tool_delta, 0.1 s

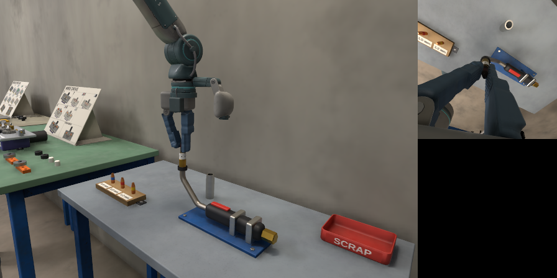R -63 184 693, 1 100 -1, 90 -1 -43, 10. Camera 369, 1 22 97, 100 -2 0

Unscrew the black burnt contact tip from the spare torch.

R503499499500501439490
